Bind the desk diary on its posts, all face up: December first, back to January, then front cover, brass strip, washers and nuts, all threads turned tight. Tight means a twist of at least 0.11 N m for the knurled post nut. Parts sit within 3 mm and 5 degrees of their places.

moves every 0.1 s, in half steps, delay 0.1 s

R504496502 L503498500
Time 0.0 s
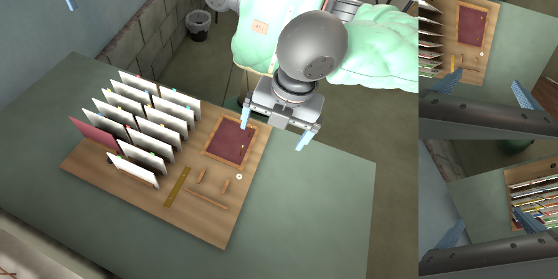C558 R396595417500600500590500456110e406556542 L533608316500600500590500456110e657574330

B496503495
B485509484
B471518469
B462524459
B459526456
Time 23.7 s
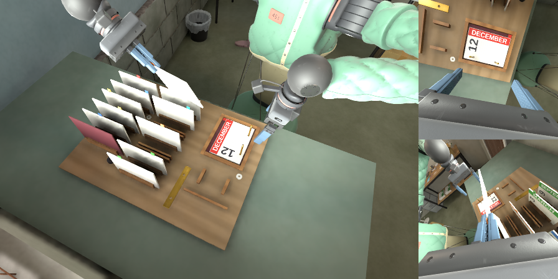C558 R469611368573557462436535431003e410607512 L541644348479597510542500591110e679582333

R542516513509524471500
R542516513509524471500e495522527
R540516512509524471500
R538516512509524471500
R540518512511524470500
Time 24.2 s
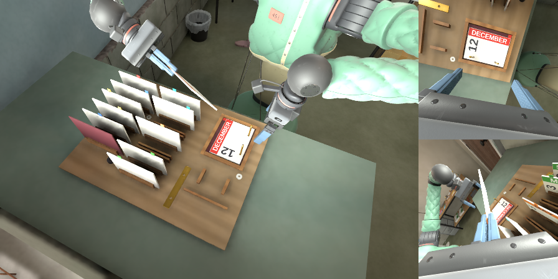C558 R479615371576543451435555448003e409611520 L541643348478597510542500591110e679582333

R539516513511524470500
R538516512509524471500
R538516512509524471500
R539516510509524471500
R539518510511524472500
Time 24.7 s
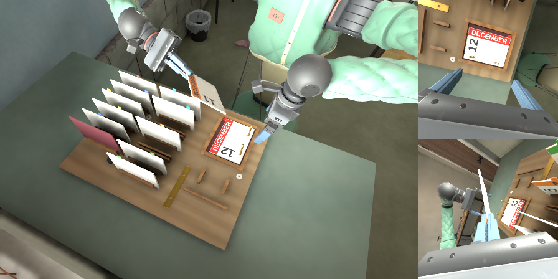C558 R489621374573528437444577469003e408615527 L541644348479597510542500591110e679582333

R539522510511524472500
R540524506509524471500
R544530501509524471500
R548538497511524472500
R553548488511524472500
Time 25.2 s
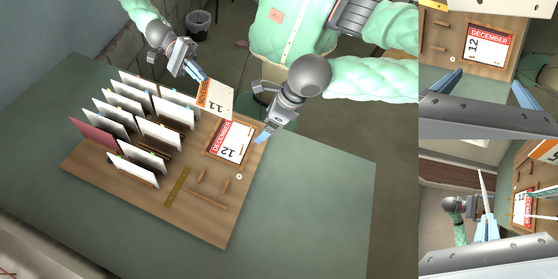C558 R499627375563516424462592488003e408612529 L541644348479597510542500591110e679582333

R556556482509524471500
R559564475510522474500
R558566471510520477500
R545554476507516483500
R530538484502510489500
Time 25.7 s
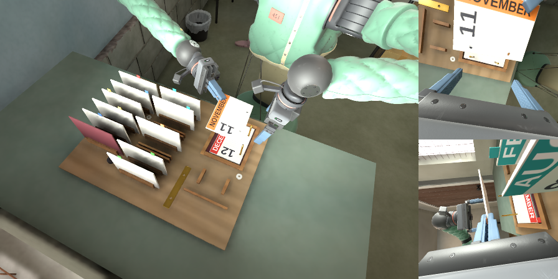C558 R514643369549510413485599503003e410607512 L541644348479597510542500591110e679582333

R514522493500504494500
R506512500
R500508503
R500504503
hold
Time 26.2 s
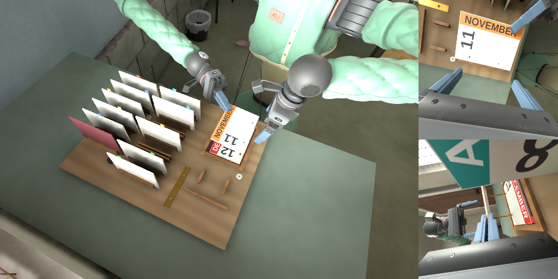C558 R518651367545508411491599505003e410613505 L541644348478597510542500591110e679582333

hold
hold
R502498501
R499500502
R499502502
R500506503
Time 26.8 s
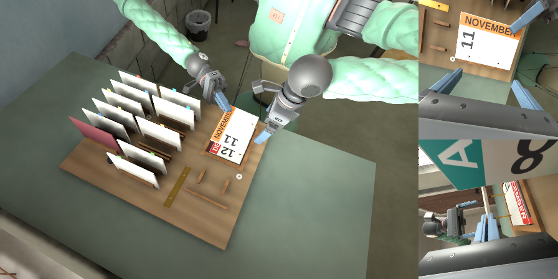C558 R517652367546509411490599505003e410613505 L541644348478597510542500591110e679582333

R503508503
R502508501
R500508503
R500508503
R500508503
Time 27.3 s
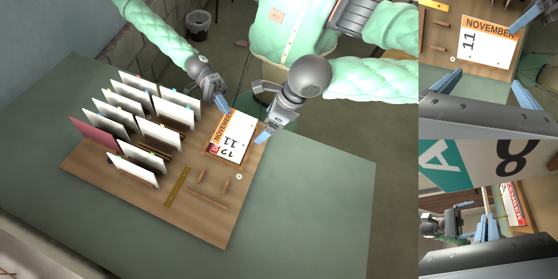C558 R518655367546508411490599505003e410616505 L541644348478597510542500591110e679582333

R502510501
R502508501502500501500
R500506503502500504500
R500506503502500507500
R502508501503500508500
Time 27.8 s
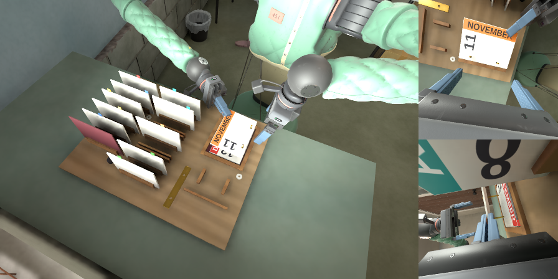C558 R517657367545510411489599506003e410617504 L541644348479597510542500591110e679582333

R502506501503500508500
R502506501503500508500
R502506501503500508500
R502506501503500508500
R502504501
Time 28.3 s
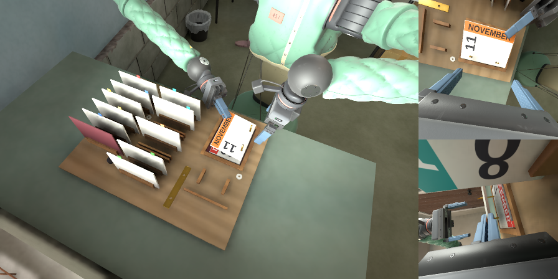C558 R518660367544517412480598509003e411608501 L541644348479597510542500591110e679582333

hold
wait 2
R500498503500500500540
R500498503500500500540
R500496503500500500540
R500496503500500500540
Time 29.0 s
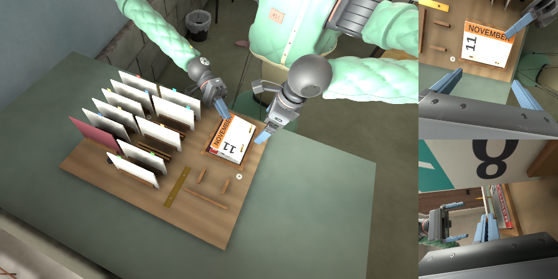C558 R518661367544518412480597510005e412607500 L541644348478597510542500591110e679582333

hold
hold
R498496511
R489494528
R479490545499500502500
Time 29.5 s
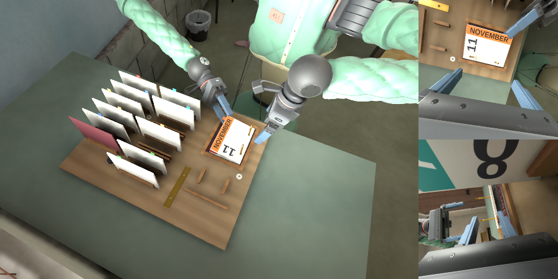C558 R517661368544518412480597510045e411607503 L541644348478597510542500591110e679582333

R471484560497498503500
R464466556495492509496
R463440539490484515500
R465424525486478522494
R466418518485474526500
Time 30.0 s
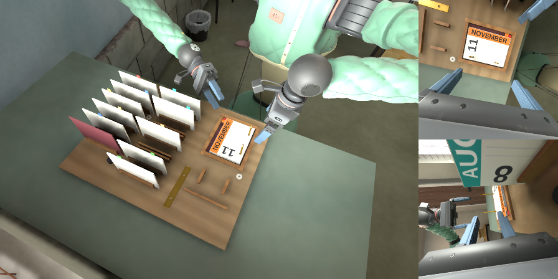C558 R510654379548517414473596505041e409606521 L541643348478597510542500591110e679582333

R464418514485474526497
R463422515483474525500
R460432515483474525497
R456440514485474526500
R453450512487474526500
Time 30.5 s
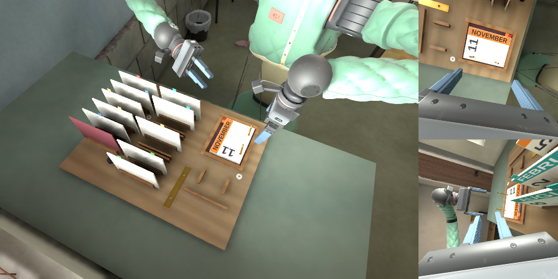C558 R499634384563519425452586482031e409612537 L541644348478597510542500591110e679582333

R448460510487474526500
R444470506486474528497
R441480504488474529500
R436490503491474529500
R433500500491476529500
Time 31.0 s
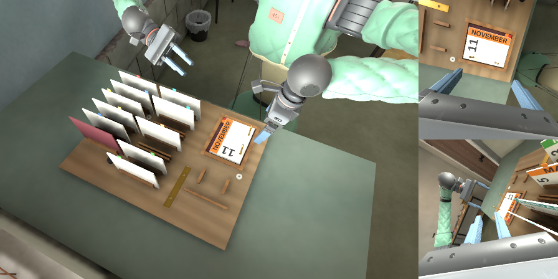C558 R484625386573529438439568460028e409618540 L541644348479597510542500591110e679582333

R430506497492476530500
R430510497492476530500
R429510499492476530500
R425512498491476532500
R425512498491476532500
